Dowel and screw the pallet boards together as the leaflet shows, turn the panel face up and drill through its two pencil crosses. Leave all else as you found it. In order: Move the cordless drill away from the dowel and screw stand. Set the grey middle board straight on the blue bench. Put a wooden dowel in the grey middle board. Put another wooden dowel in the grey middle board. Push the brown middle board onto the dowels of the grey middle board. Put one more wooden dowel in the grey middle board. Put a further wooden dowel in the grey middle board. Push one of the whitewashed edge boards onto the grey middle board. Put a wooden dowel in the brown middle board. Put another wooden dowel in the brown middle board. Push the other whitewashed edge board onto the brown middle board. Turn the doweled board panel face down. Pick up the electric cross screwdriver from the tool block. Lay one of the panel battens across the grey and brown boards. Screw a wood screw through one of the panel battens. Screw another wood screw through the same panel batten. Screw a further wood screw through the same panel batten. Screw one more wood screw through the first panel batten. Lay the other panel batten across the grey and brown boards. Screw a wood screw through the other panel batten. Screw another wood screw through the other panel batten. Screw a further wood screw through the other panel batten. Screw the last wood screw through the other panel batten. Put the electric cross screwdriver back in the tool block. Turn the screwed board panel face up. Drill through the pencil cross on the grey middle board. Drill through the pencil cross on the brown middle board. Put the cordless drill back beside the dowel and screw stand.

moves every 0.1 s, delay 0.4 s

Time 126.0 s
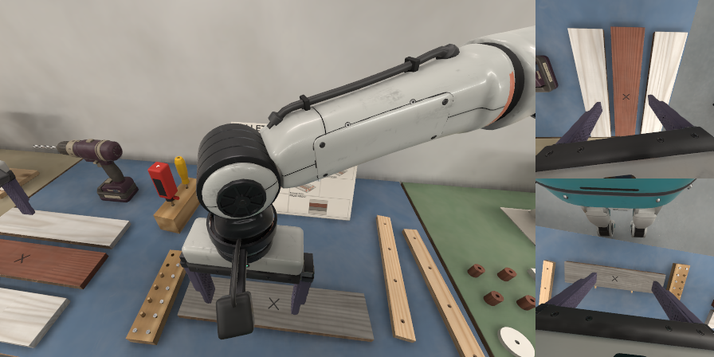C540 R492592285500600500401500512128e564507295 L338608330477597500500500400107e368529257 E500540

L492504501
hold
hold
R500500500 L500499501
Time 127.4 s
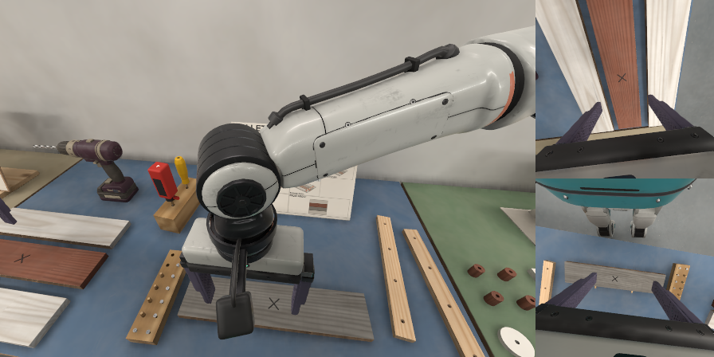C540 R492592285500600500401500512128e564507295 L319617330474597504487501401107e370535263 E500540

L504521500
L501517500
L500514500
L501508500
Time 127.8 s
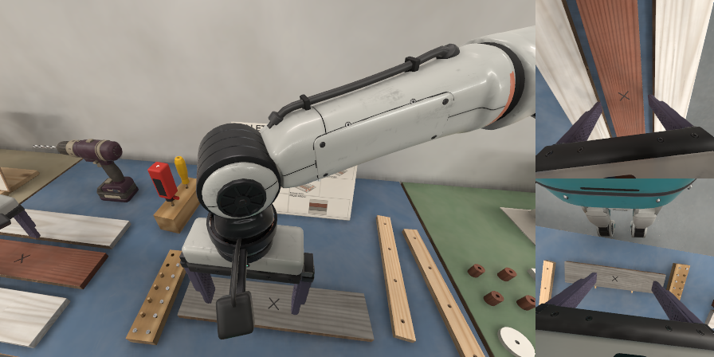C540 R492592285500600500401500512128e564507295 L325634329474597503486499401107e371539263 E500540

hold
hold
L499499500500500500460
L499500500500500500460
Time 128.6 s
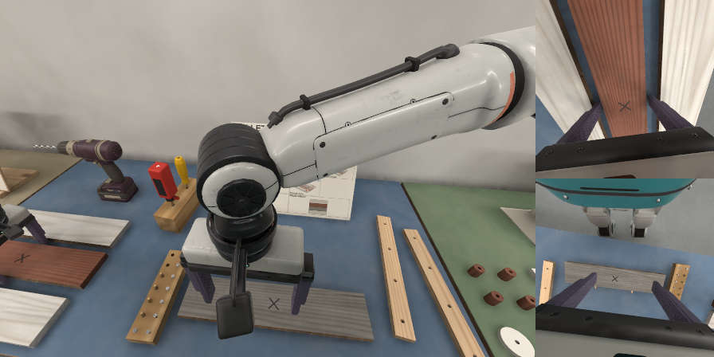C540 R492592285500600500401500512128e564507295 L326641329474597503486500401107e373543266 E500540

L501500501500500500490
L500500500
L501500501
hold
hold
L500500500
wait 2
L501487500
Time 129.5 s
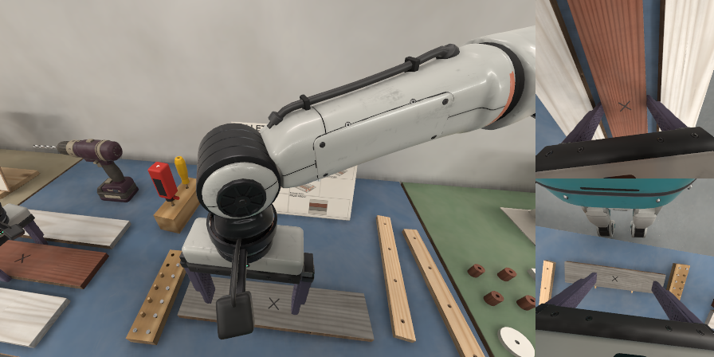C540 R492592285500600500401500512128e564507295 L326641329474597503486500401095e373544266 E500540

L504475500
L515472500
L528477500500499500500
L540483501
L549487502500499499500
L552489502500499499500
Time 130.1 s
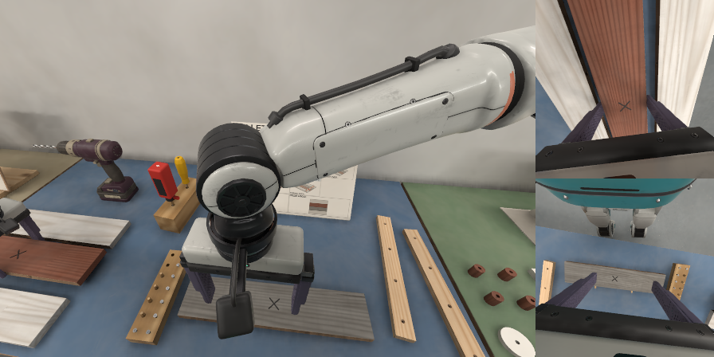C540 R492592285500600500401500512128e564507295 L328634329474597503486500401095e371540264 E500540

L553489501500499499500
L553489501500499499500
L553489500499499499500
L552489500499499499500
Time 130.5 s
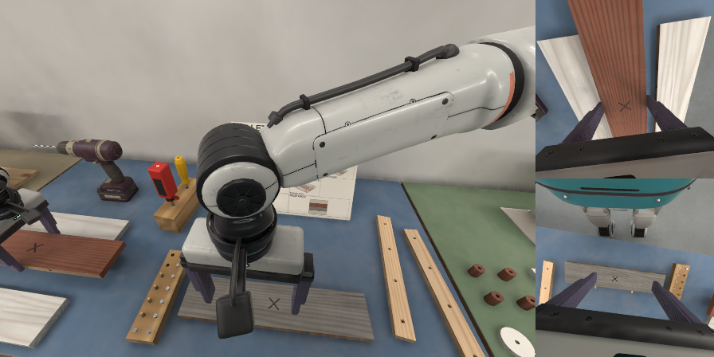C540 R492592285500600500401500512128e564507295 L346628330474596503488500401095e368535258 E500540

L552490499499498499500
L553490498499498500500
L553492496499498500500
L552495494500497499500
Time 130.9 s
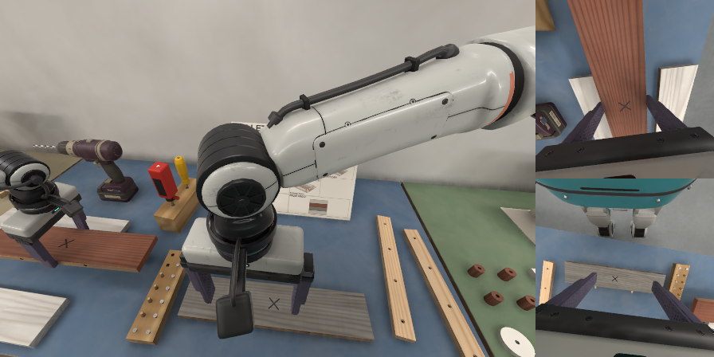C540 R492592285500600500401500512128e564507295 L369623330474596502490500401095e369532260 E500540

L552498492500497499500e515495520
L553501492500497500500e518496523
L552502493500497500500e521499525
L553503494500497499500e523500525
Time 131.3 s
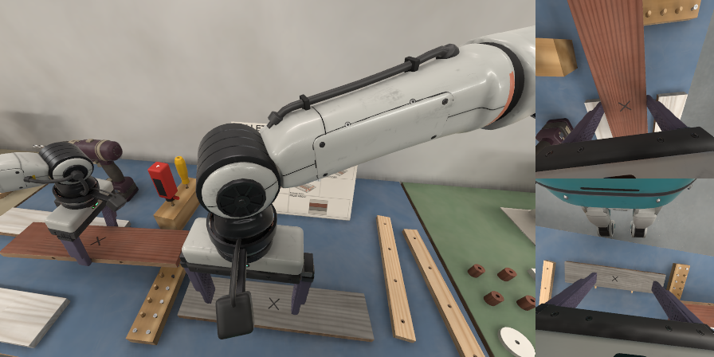C540 R492592285500600500401500512128e564507295 L393620329473596501494499400095e373530267 E500540

L553503495501498499500e526500525
L553502495501498499500e529501525
L549502496501498499500e528501522
L530500497
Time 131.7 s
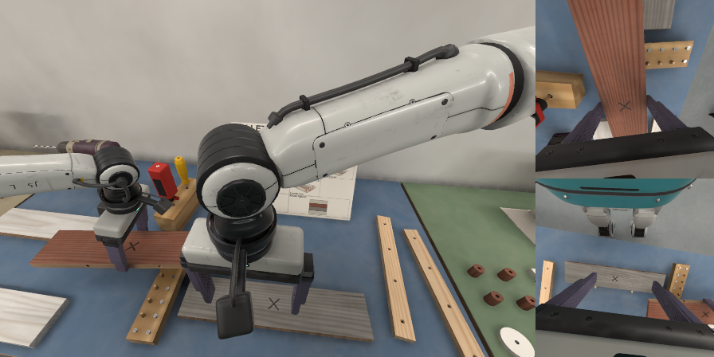C540 R492592285500600500401500512128e564507295 L416621325473596499500499400095e381529277 E500540

L509499499
hold
hold
L501499501
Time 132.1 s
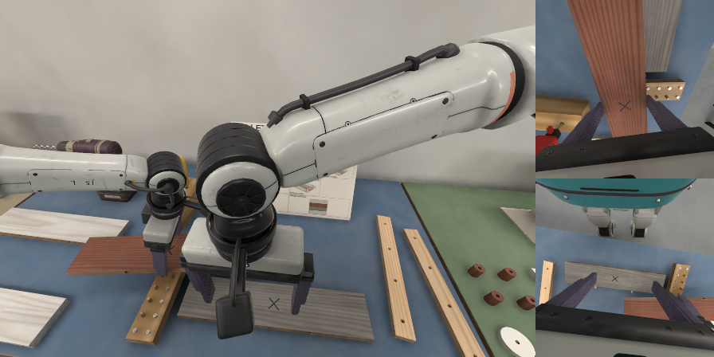C540 R492592285500600500401500512128e564507295 L437622323474596500503500400095e394529288 E500540

hold
L500498500 B498500496
B491500482
B483501464
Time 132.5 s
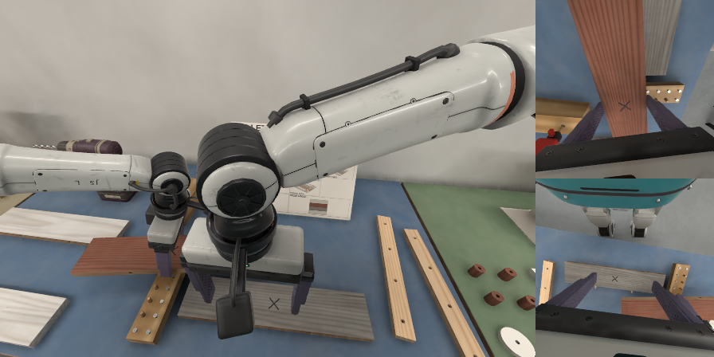C540 R492592285500600500401500512128e564507295 L438622323474597500503501400095e395529288 E500540

R502499498 L502498499 B477501449
B474501444
L501499500 B476501448
B481501460
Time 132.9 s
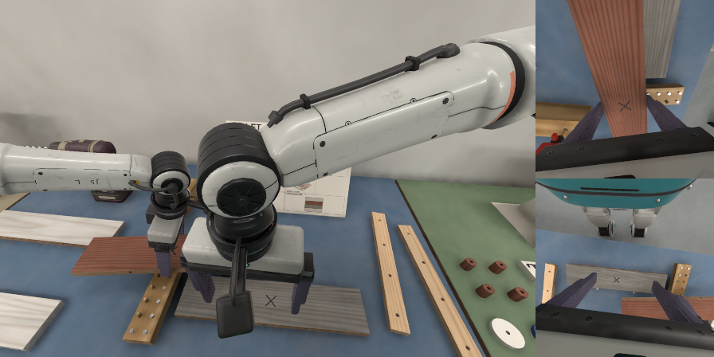C540 R492592285500600500401500512128e563507297 L438622323475597499503500400095e394529287 E500540

B490500477
hold
L498499501
hold
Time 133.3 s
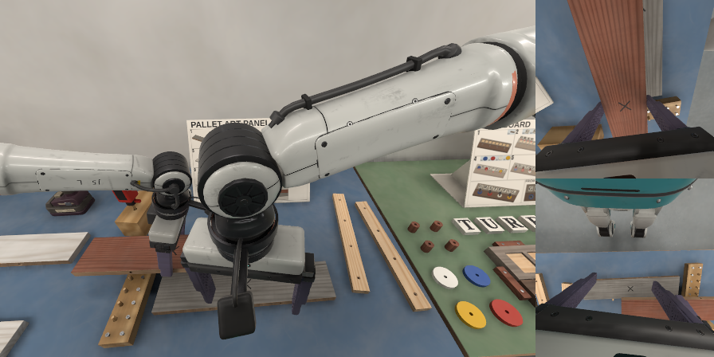C540 R492592285500600500401500512128e564507296 L438622324474597500503501400095e395530289 E500540

L500498499
R500500499
hold
hold
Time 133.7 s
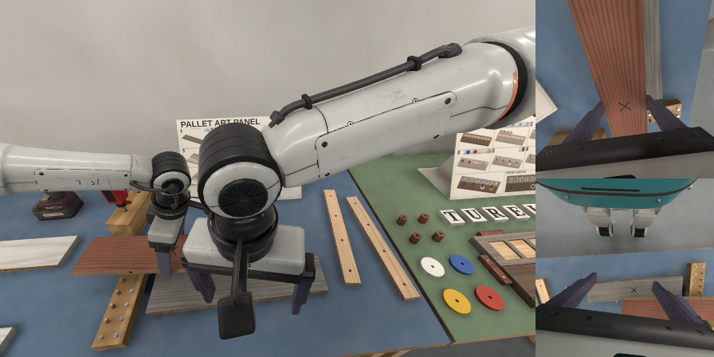C540 R492592285500600500401500512128e565507295 L438622323474597500503500400095e395529288 E500540

hold
R496520505500498500500
R492541511501496500500
R491548511501492500500
R490547510501490500500 L503499502
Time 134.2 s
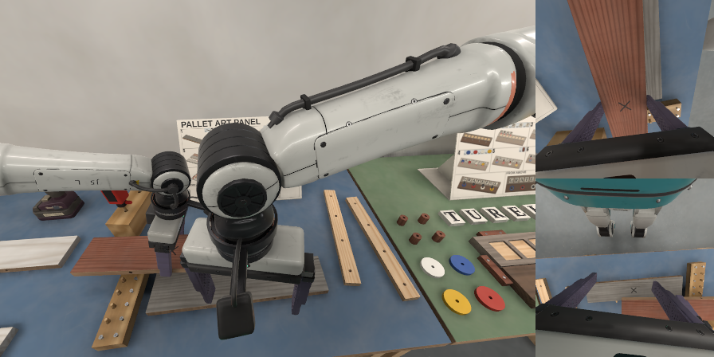C540 R492592285500600500401500512128e564507295 L438622323474597500503501400095e395529288 E500540

R489547511501490500500e482526506 L516498508500498500500
R489546512500491500500e482525504 L530498516499496500500
R489544513500493501500 L539500520499496500500
R490540512500495501500 L544502520
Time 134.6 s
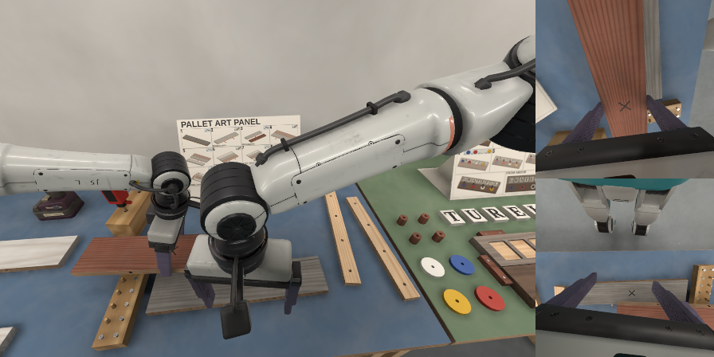C540 R489606288500600501400500505128e560515298 L438622323474597500503501400095e395529288 E500540

R494533508500497500500 L545506520501499500500
R498525504 L544509519502499500500
R499519503 L544510520
R499514503 L544510520501499499500
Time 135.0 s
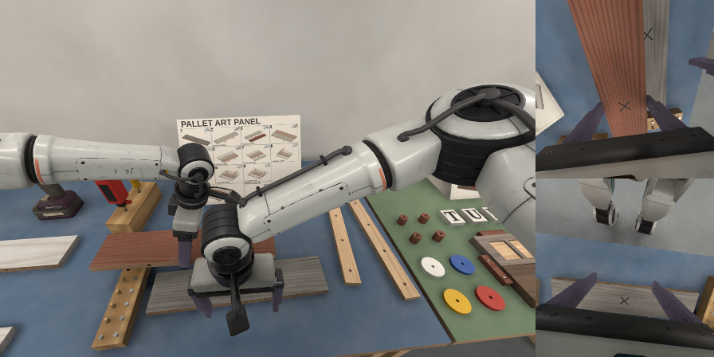C540 R484627294500600500400500492128e552527301 L449622329474597497508499400095e406531295 E500540

R500507502 L544511520
L541510519
R500500500 L525505512502500500500
L508501505
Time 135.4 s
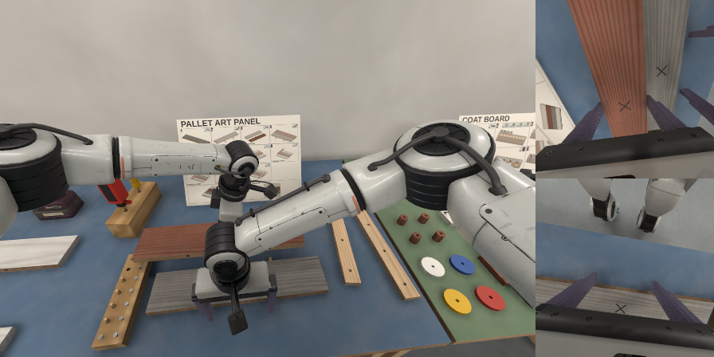C540 R483639296501600500401501489128e548536301 L469626338474596497510500400095e427536301 E500540

hold
hold
hold
L500498500
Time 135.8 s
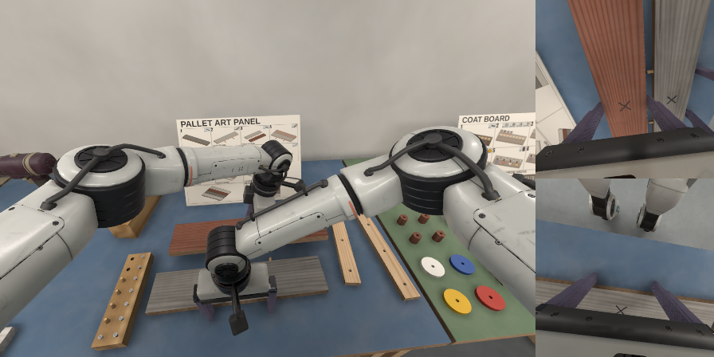C540 R482641297500600500401500489128e548537301 L485630345474597496511499401095e448543301 E500540

hold
hold
L493505496
L485512492499500500500
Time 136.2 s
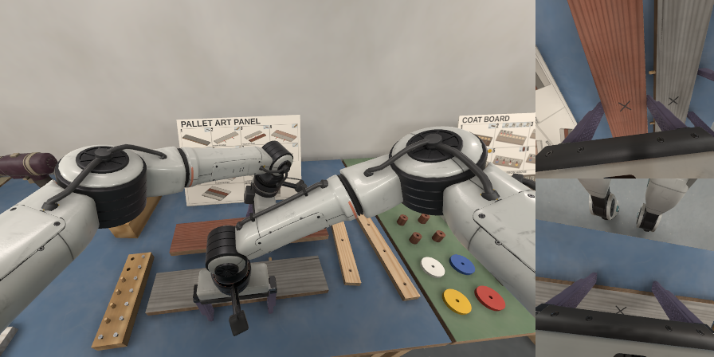C540 R482641297500600500401500489128e548537301 L485630346474597498511501401095e447543301 E500540

L482515491
L485513492499499501500
L490511493
L493509495
L496506497
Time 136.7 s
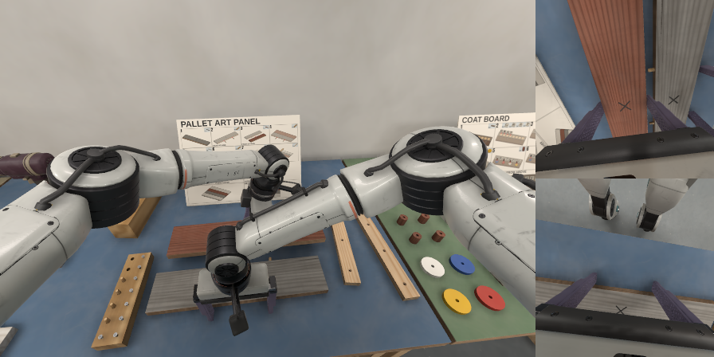C540 R482641297500600500401500489128e548537301 L482633344475597498511500401095e443544301 E500540

L499505498500500500510
L500503499500500500508
hold
hold
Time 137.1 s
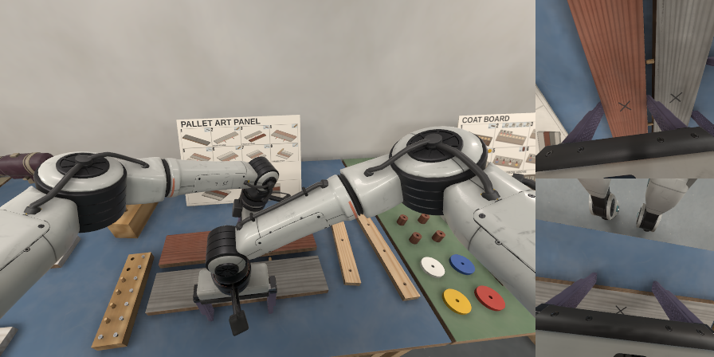C540 R482641297500600500401500489128e548537301 L477639341474596496512500401095e439546301 E500540

hold
hold
hold
hold
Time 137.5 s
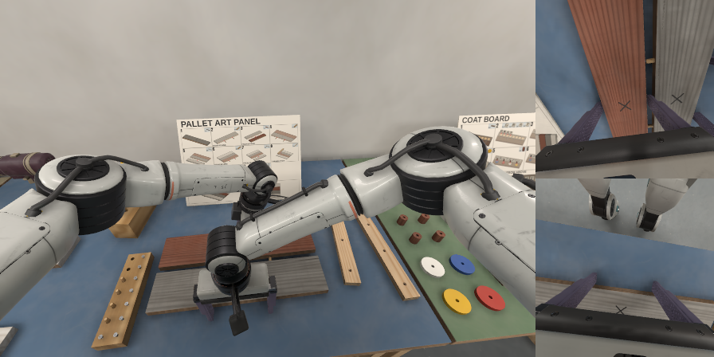C540 R482641297500600500401500489128e548537301 L477640341474596497512500401105e439547301 E500540

L500488500500501500500
L500477501500503499525
L500478504500508498500
L500486506500513497500
L499491507499516496500
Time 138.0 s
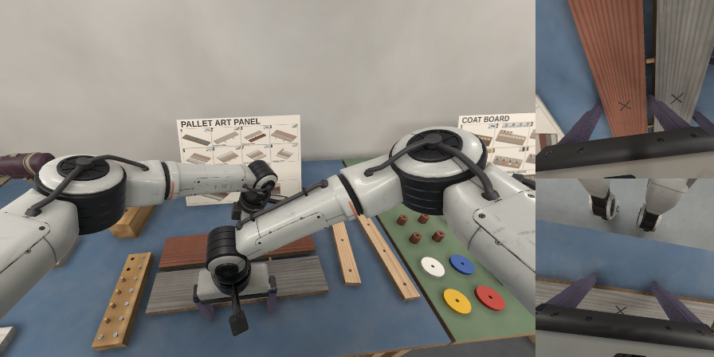C540 R482641297500600500401500489128e548537301 L477640340474596496512499401103e439547301 E500540

L499492508499517495500
L499493508500518495500
L499493507500518496500
L499493507499518496500
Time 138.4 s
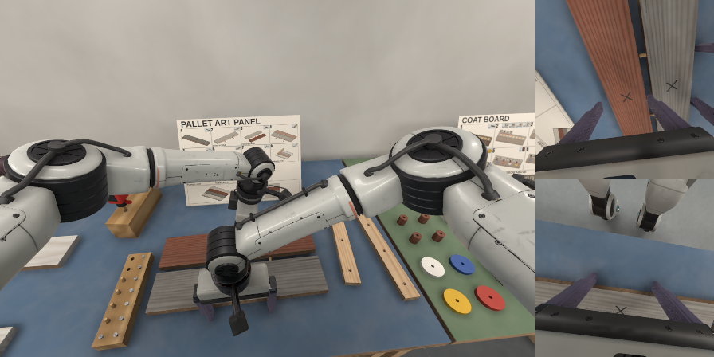C540 R482641297500600500401500489128e548537301 L477631342477597500497500400113e434541302 E500540

L498493507499518497500
L498494505499518497500
L497494504499517497500e491493499
L497496504499517498500e493495499
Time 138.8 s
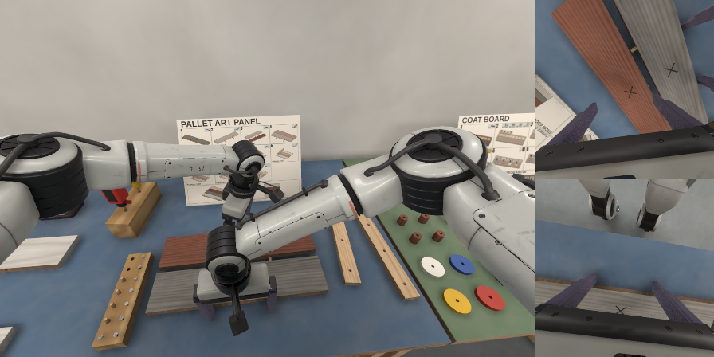C540 R482641297500600500401500489128e548537301 L476628346485599505469500405128e429539301 E500540

L497498503498518499500
L498501502498518499500
L498503503498518500500
L499506504498518500500
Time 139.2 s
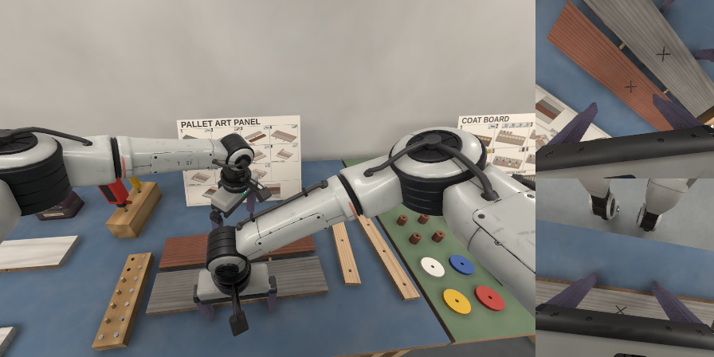C540 R482641297500600500401500489128e548538301 L475626348491599507444501417128e424538301 E500540

L500507505499518500500
L501508507500518499500
L502509508500518499500
L502510508499519500500
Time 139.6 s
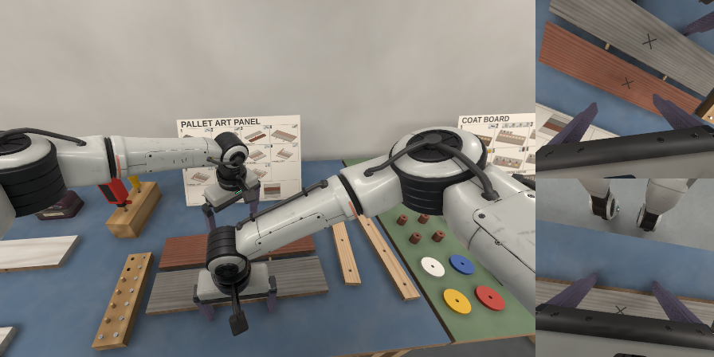C540 R482641297500600500401500489128e548538301 L474626350493600506423499436128e422538300 E500540

L503510509500518499500
L503510509500517499500
L502510508500516499500
L502512506501512499500
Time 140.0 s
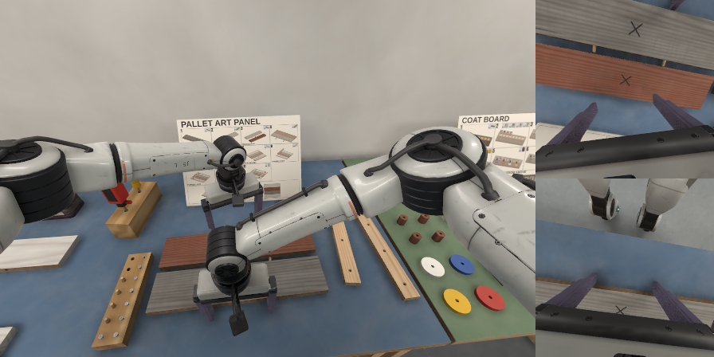C540 R482641297500600500401500489128e548538301 L475630353496600506408499460128e423541300 E500540

L501514502501506500500
L500515500500502500500
R500500501 L500514499500501500500
R500500502 L500509497
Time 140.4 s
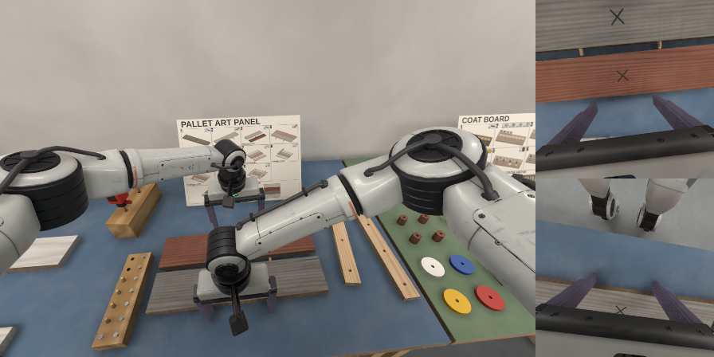C540 R482641297500600500401500489128e548538301 L476634356500600506401501484128e426544300 E500540

R500500502 L501503495
R499500503501500501500 L501500495
R499500504 L500500495499500500500
R500500504501500500500 L501500494
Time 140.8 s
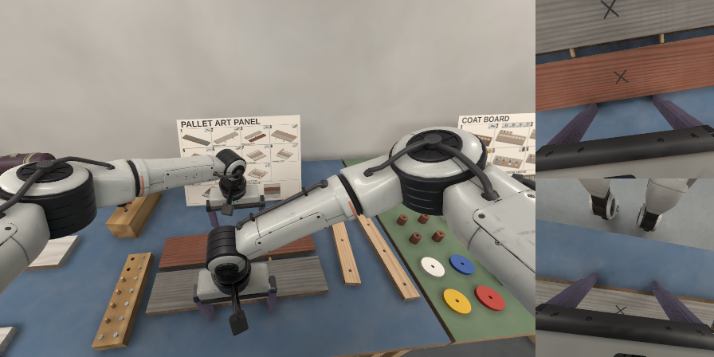C540 R482641297500600500401500489128e548538301 L476640356500600506401501488128e427548300 E500540

R500500504 L501501493499500500500
R500500505 L501501492
R499500507502500500500 L502501491498500500500
R499500510 L502501489
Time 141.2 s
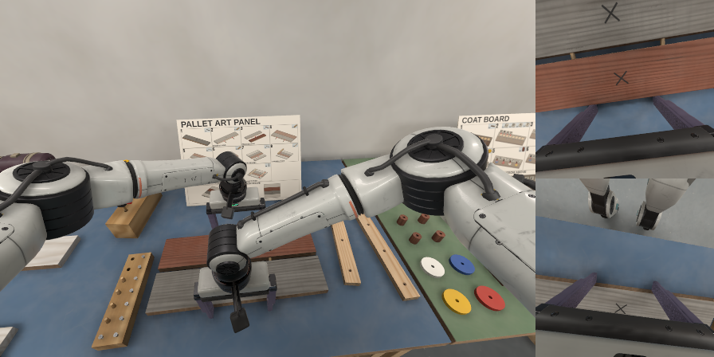C540 R482641298500600501401500489128e548538301 L476641354500600506401500488128e426548300 E500540

R499499511 L503502488497500500500
L503502489
L503502489
hold
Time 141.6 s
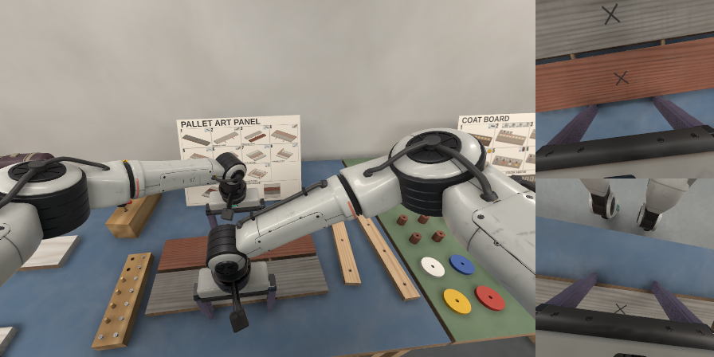C540 R482641298500600500401500488128e548538301 L476641353500600507401500488128e425548300 E500540

hold
R499499514504500501500 L503502486496500499500
R499500516505500501500 L504502483
R499500518 L505503480495500499500
R499500521506501501500 L505504478494501499500
R499500523 L506504476493500499500
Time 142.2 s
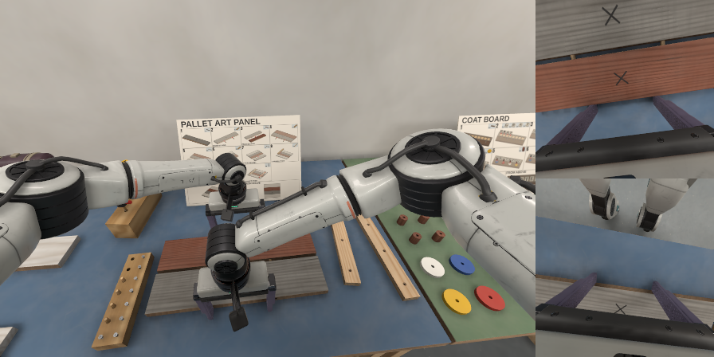C540 R482641298500600500401500488128e548538301 L476641353500600507401500488128e425548300 E500540

R499500525506502501500e498495500 L506505474
R499500525506504501500 L506506475493498499500
R499500526507506501500 L506506475493495499500
R499500526507509501500 L507506475492493499500
